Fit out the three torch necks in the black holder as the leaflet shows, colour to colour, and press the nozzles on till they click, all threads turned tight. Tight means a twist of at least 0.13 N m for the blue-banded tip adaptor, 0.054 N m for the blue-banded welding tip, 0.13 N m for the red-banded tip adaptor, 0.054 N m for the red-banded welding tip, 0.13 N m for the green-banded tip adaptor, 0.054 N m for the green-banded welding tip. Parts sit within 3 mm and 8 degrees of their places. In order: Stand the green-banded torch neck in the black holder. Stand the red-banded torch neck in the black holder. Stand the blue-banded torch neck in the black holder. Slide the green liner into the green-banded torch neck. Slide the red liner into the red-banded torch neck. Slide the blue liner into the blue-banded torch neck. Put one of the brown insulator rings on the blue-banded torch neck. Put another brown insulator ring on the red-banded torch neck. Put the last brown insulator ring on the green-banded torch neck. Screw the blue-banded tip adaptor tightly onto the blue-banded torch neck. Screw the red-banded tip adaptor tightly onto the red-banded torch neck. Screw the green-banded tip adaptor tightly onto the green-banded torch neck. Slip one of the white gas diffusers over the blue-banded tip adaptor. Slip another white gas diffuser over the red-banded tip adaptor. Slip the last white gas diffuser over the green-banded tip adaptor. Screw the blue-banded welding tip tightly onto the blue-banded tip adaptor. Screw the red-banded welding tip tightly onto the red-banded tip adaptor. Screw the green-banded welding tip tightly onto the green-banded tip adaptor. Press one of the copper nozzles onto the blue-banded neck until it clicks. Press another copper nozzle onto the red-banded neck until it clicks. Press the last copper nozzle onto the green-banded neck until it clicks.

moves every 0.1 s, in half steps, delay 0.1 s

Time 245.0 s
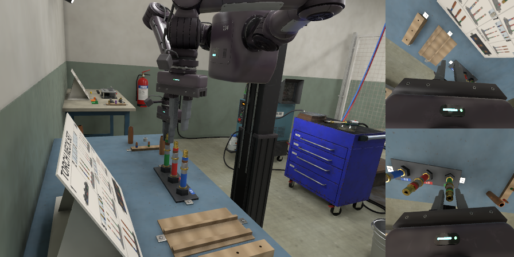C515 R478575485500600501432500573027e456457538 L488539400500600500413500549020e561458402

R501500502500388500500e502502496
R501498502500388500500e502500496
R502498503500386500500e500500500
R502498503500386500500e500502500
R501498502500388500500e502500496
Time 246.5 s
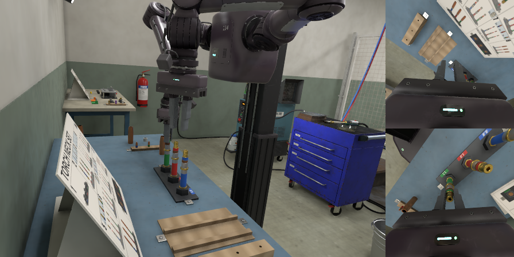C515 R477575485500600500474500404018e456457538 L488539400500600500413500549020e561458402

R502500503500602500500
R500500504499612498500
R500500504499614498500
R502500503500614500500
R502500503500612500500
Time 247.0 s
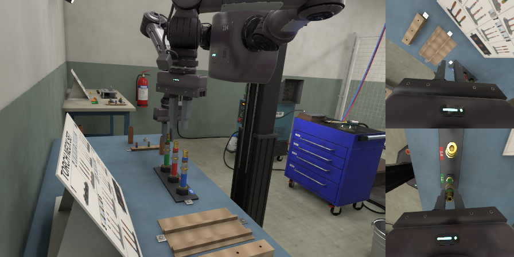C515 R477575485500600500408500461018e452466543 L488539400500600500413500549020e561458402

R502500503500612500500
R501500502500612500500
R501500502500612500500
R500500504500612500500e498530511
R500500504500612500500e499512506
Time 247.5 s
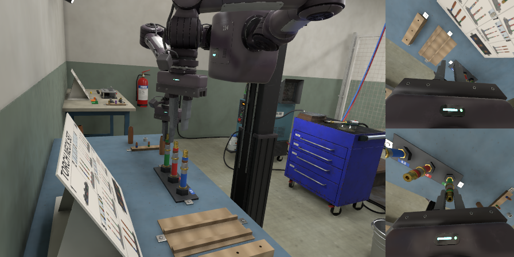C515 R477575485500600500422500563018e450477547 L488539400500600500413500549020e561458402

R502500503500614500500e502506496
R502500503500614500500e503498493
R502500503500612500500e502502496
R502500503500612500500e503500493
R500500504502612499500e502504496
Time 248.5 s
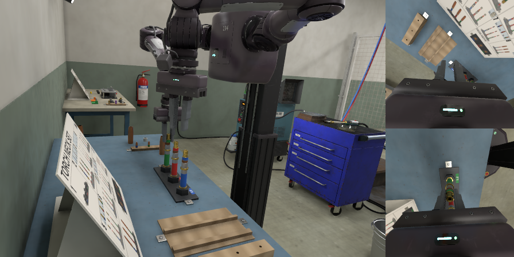C515 R477575485500600500595500530018e450478548 L488539400500600500413500549020e561458402

R499500503502612499500e502504496
R499500503502612499500e502506499
R502500503500586500500
R502500503500542500500
hold
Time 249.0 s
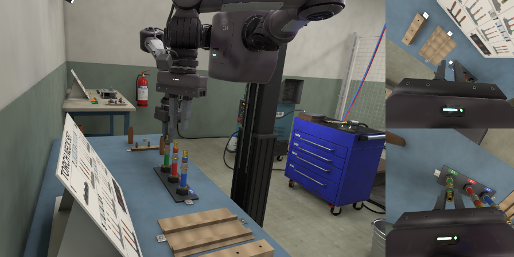C515 R477575485500600500577500436018e450480548 L488539400500600500413500549020e561458402

hold
R502500503500500500510
R500500504500500500509
hold
hold
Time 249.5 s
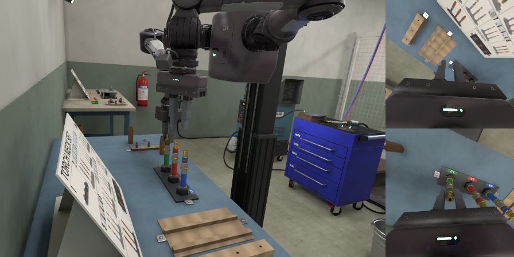C515 R477575485500600500573500432028e450481549 L488539400500600500413500549020e561458402

R501498502500492500500
R503498501500450500500
R501498502500408500500e503472486
R501498502500392500500
R501498502498388501500e505462485
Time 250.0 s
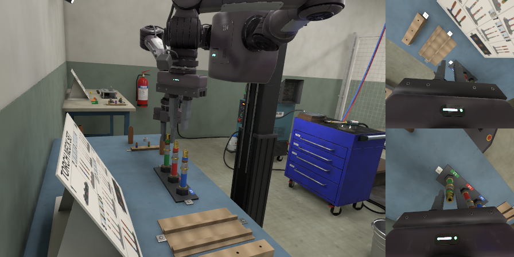C515 R477575485500600500596500473027e450478547 L488539400500600500413500549020e561458402

R502498503498388501500
R502498503500388500500
R501498502500388500500e510460482
R499498503500388500500
R499498503500388500500
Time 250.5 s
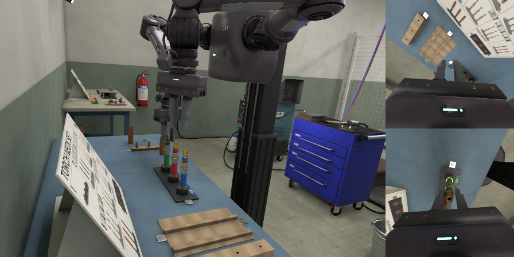C515 R477575485500600500569500572027e452467543 L488539400500600500413500549020e561458402

R502498503500388500500e518462479
R502498503500386500500
R501498502500388500500e515476483
R499498503500388500500e510488489
R499500503500388500500e504496495
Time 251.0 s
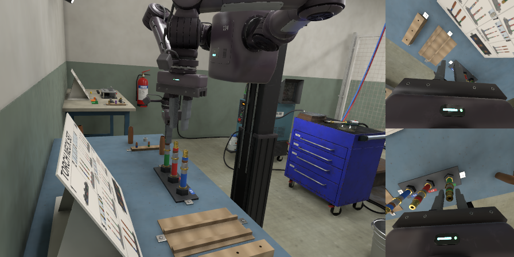C515 R478575485500600500469500595027e456458539 L488539400500600500413500549020e561458402

R500500504500388500500e497508502
R502498503499388498500e497510502
R501498502499388498500e500500500
R501498502500388500500e504498495
R502498503498386501500e502504496
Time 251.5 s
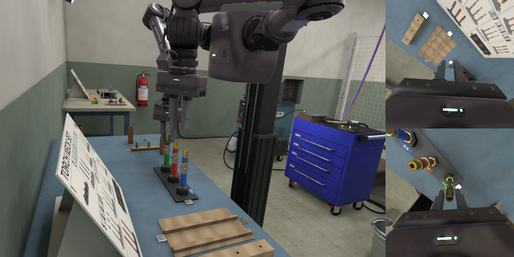C515 R477575485500600500400500507027e456457538 L488539400500600500413500549020e561458402

R501500502500386500500e497506502
R499500503500388500500e502502496
R500498504500388500500e504498495
R502498503500388500500e498504501
R504498502500396500473
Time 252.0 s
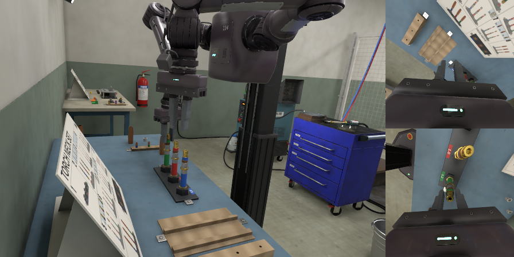C515 R477575485500600500439500421027e456457538 L488539400500600500413500549020e561458402

R501500502500436500500
R501498502500478500500
hold
hold
hold
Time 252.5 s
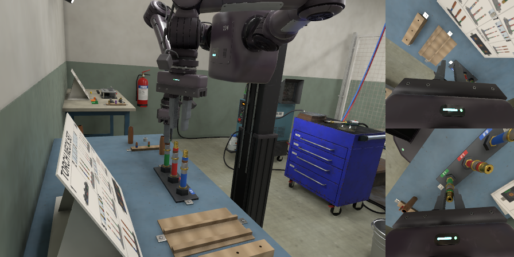C515 R477575485500600500474500403018e457455537 L488539400500600500413500549020e561458402

R500500504500508500500
R500500504500548500500
R502500503500590500500
R501500502500610500500
R499500503500612500500
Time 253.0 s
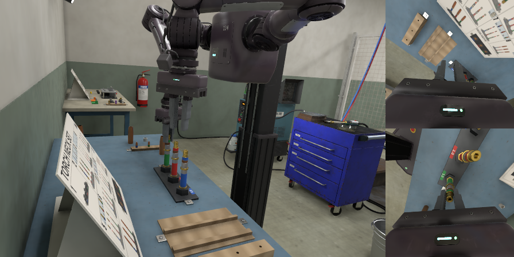C515 R477575485500600500433500426018e455459539 L488539400500600500413500549020e561458402

R500500504500612500500
R502500503498612501500
R502500503498612501500
R501500502500612500500
R501500502500614500500
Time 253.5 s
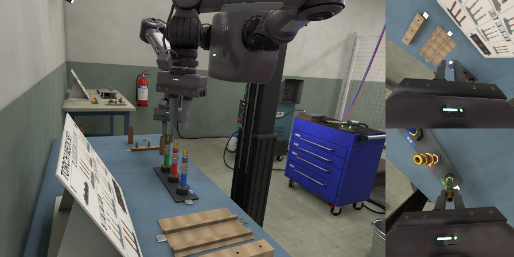C515 R477575485500600500406500534018e450473546 L488539400500600500413500549020e561458402

R501500502500614500500
R502500503500612500500
R502500503500612500500e502510499
R502500503500612500500e503500493
R502500503500612500500e503498493
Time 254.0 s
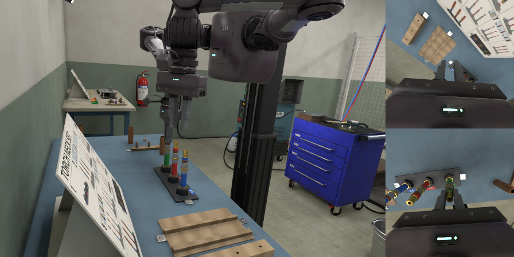C515 R477575485500600500476500597018e450479548 L488539400500600500413500549020e561458402

R502500503500612500500e502508499
R500500504500612500500e502504496
R500500504500614500500e503500493
R501500502502614499500e503500493
R502500503502612499500e503500493
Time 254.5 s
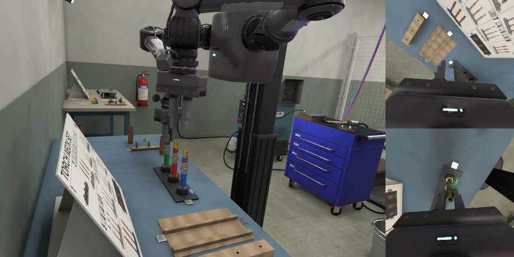C515 R477575485500600500575500567018e450479548 L488539400500600500413500549020e561458402

R502500503500612500500e502504496
R502500503500612500500e502502496
R502500503500612500500e502506499
R501500502500612500500
R501500502500606500500
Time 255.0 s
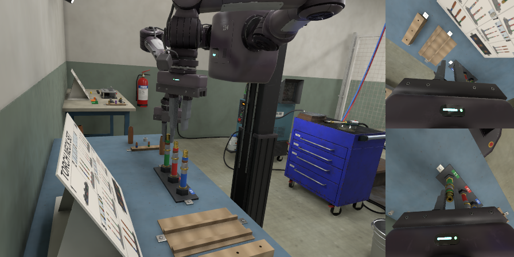C515 R477575485500600500594500466018e450479548 L488539400500600500413500549020e561458402

R499500503500566500500
hold
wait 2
R502500503500500500510
R502500503500500500509
hold
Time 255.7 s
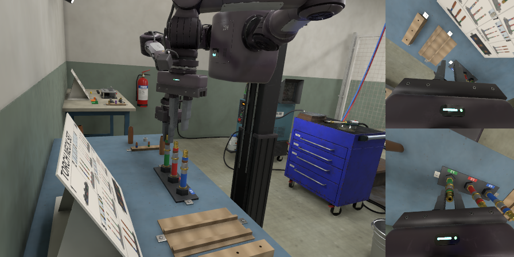C515 R477575485500600500573500432018e450484549 L489539400500600500413500549020e561458402

hold
R501498502
hold
R501498502498474501500e500486493
R501498502498428501500
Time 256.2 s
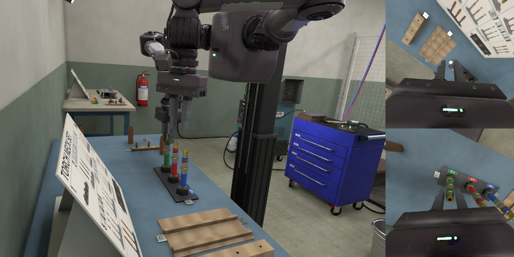C515 R477576485500600500575500434027e450484549 L488539400500600500413500549020e561458402

R502498503500398500500
R502498503500390500500e504466483
R500498504500388500500
R499498503500388500500
R501500502500388500500e507468481
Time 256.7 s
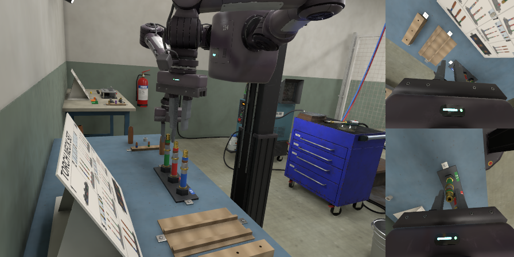C515 R477575485500600500597500526027e450475547 L488539400500600500413500549020e561458402

R502498503500386500500
R502498503500386500500
R499498503500388500500e513460480
R501498502500388500500
R502498503500388500500
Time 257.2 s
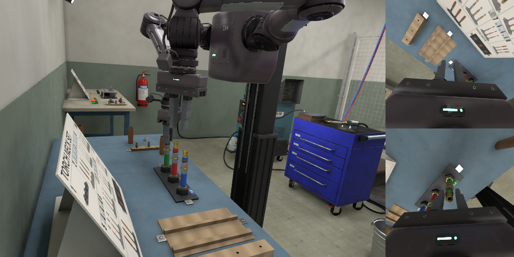C515 R477575485500600500522500598027e452465542 L488539400500600500413500549020e561458402

R502500503500388500500e517462482
R499498503500388500500e513474487
R499498503500388500500e507488493
R501498502499388498500e504498495
R499498503500388500500e498504501
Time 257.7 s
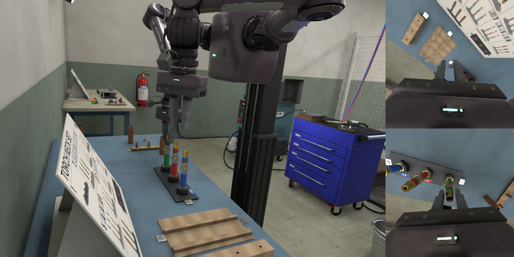C515 R477575485500600501424500565027e456457538 L489539400500600500413500549020e561458402

R502500503500388500500e497506502
R502500503500388500500e502500496
R501498502500388500500e504496495
R501498502500388500500e498504501
R501498502499388498500e498506501
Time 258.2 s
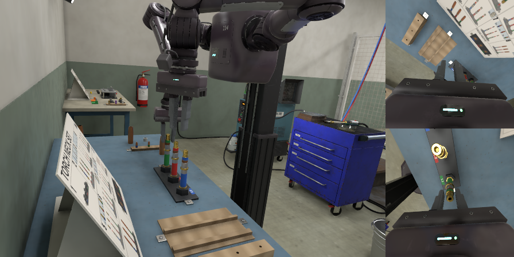C515 R477575485500600500407500464027e456457538 L488539400500600500413500549020e561458402

R500500504500388500500e500498500
R500498504500386500500e504498495
R501498502500412500473
R501500502500460500500
hold
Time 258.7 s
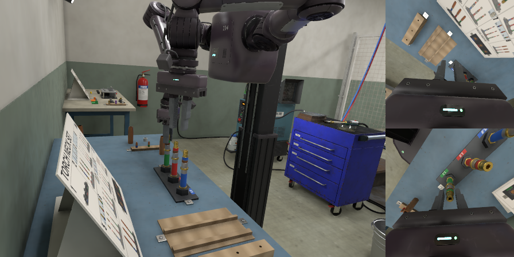C515 R477575485500600500473500404027e457456538 L488539400500600500413500549020e561458402

hold
hold
hold
R502498503500526500500
R502498503500572500500
R502498503500602500500
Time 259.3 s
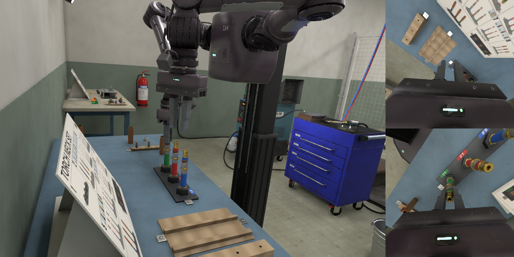C515 R477576485500600500466500406018e456457538 L488539400500600500413500549020e561458402

R500498504500610500500
R499498503500612500500
R501498502500612500500
R502498503498612501500
R502498503498612501500
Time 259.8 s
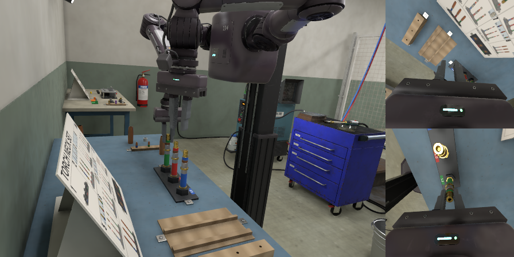C515 R477576485500600501402500481018e452468543 L488539400500600500413500549020e561458402

R501498502500612500500
R501498502500614500500
R501498502500614500500
R501498502500612500500e500522504
R502498503500612500500e502504496
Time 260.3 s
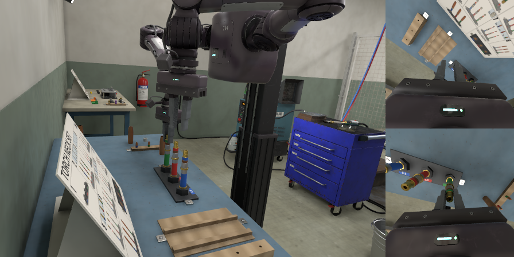C515 R477576485500600500438500578018e450478548 L488539400500600500413500549020e561458402

R502498503499612503500e501494497
R500498504501612502500e502504496
R500498504500612500500e503498493
R500498504500614500500
R502498503500612500500e502504496
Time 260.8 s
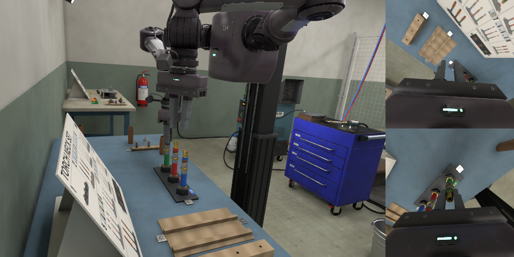C515 R477576485500600500539500592018e450479548 L488539400500600500413500549020e561458402

R502498503500612500500e504496491
R502498503500612500500e504494491
R502498503500614500500e503498493
R501498502500614500500e502502496
R501498502499614498500
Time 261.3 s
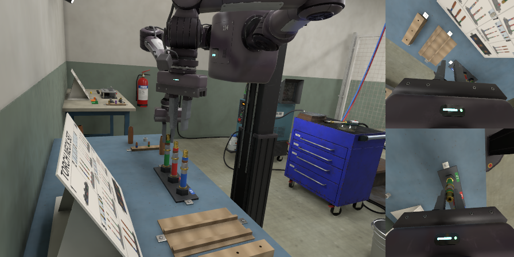C515 R477576485500600500600500509018e450479548 L488539400500600500413500549020e561458402

R502498503499614498500
R500498504500588500500e502522503
R501498502500544500500
hold
hold
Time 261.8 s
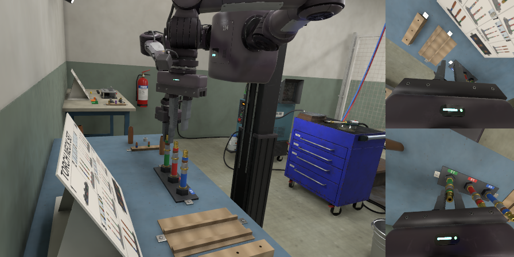C515 R477576485500600500574500432018e450483549 L488539400500600500413500549020e561458402

hold
R500500504500516500500
R500500504500528500500
R499500503500520500500
R499500503500508500500
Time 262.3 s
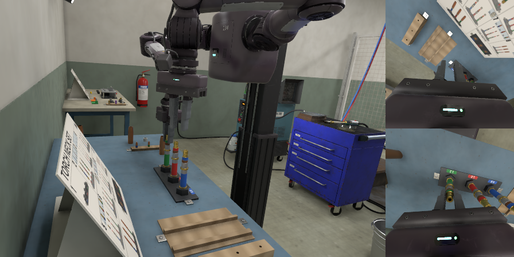C515 R477576485500600500564500424018e450484550 L488539400500600500413500549020e561458402

hold
hold
R502500503498500501510
R502500503498500501509
hold
hold
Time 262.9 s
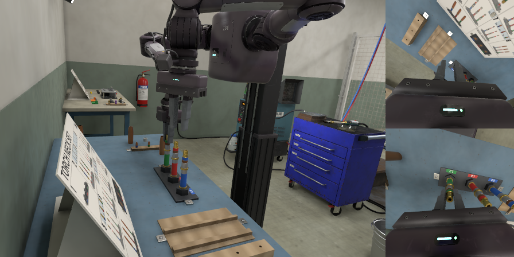C515 R477576485500600500563500423018e450485550 L488539400500600500413500549020e561458402

R501498502
hold
R501498502500474500500
R502498503500426500500
R502498503500394500500e500466486
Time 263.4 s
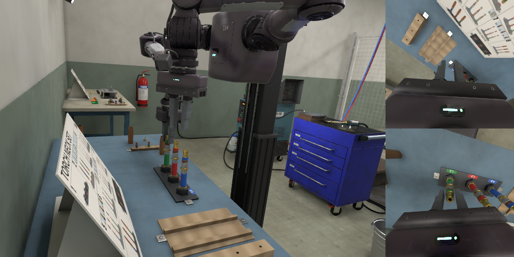C515 R477576485500600500569500428027e450484550 L488539400500600500413500549020e561458402

R501498502500384500500
R501498502500384500500
R501498502500384500500e505464485
R499498503500384500500
R499498503500384500500
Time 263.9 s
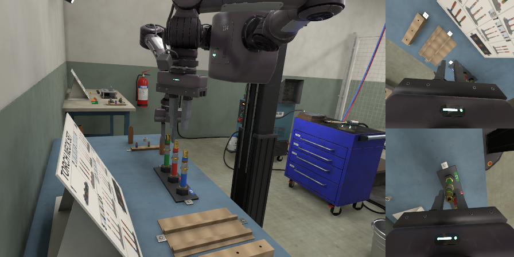C515 R478576485500600500596500526027e450475546 L488539400500600500413500549020e561458402

R502498503500382500500e508464483
R502498503498382501500
R501498502500384500500e515458479
R501498502500384500500
R501498502499384498500
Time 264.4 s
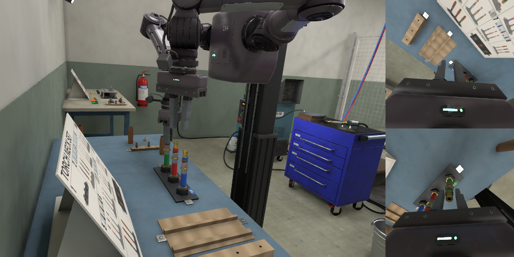C515 R477576485500600500518500598027e453464542 L488539400500600500413500549020e561458402

R502500503499384498500
R500498504500384500500e513476487
R500498504500384500500e506492494
R501498502500384500500e506494494
R501500502500384500500e504498495
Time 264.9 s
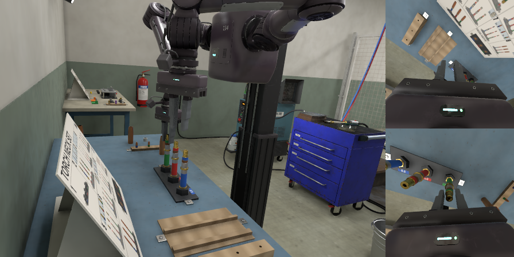C515 R477576485500600501419500559027e456457538 L488539400500600500413500549020e561458402

R501498502500382500500e498500501
R501498502499384498500e498502501
R502500503499384498500e498504501
R500500504500384500500e502502496
R501498502500384500500e502500496
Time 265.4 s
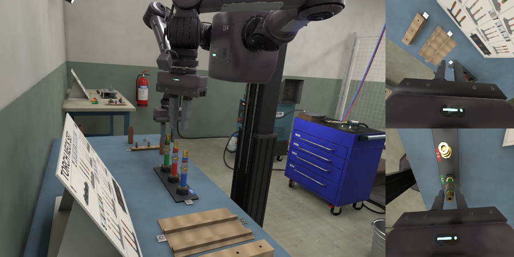C515 R477576485500600500412500453027e456457538 L488539400500600500413500549020e561458402

R501498502500382500500e498502501
R502498503500410500473
R502498503500458500500
hold
hold
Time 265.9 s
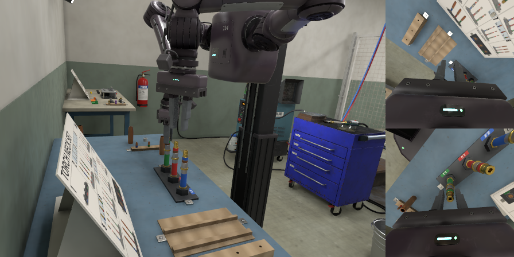C515 R477576485500600500478500402023e457455537 L488539400500600500413500549020e561458402

hold
hold
R499500503498526501500
R499500503498574501500
R502500503500608500500
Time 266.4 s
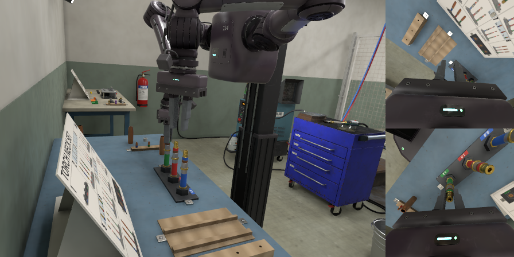C515 R477576485500600500471500404018e457456538 L488539400500600500413500549020e561458402

R502500503500618500500
R500500504500618500500
R500500504500618500500
R502500503500618500500
R502500503500618500500
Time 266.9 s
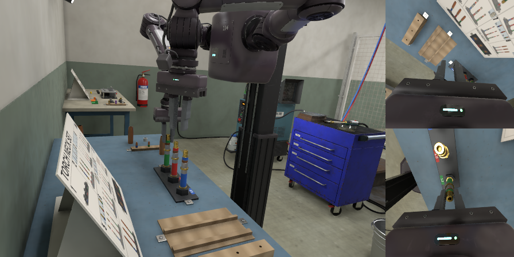C515 R477576485500600500402500481019e452467543 L488539400500600500413500549020e561458402

R501500502500618500500
R501500502500618500500
R501500502500618500500
R501500502500618500500e501518502
R500500504500616500500e502506496
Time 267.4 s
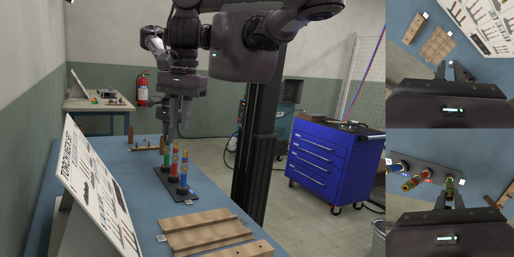C515 R477576485500600500440500580019e450479548 L488539400500600500413500549020e561458402

R500500504501618502500e503498493
R500500504500618500500e502504496
R500500504500618500500e502504496
R500500504500618500500e503498493
R500500504500618500500e503500493
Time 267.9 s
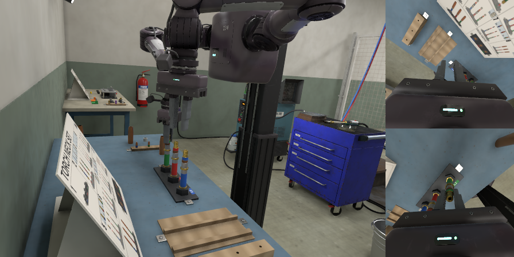C515 R477576485500600500546500589019e450479548 L488539400500600500413500549020e561458402

R502498503500618500500e502508499
R502498503500616500500e502508499
R502498503500618500500e503498493
R502498503500618500500e502504496
R503500501500618500500
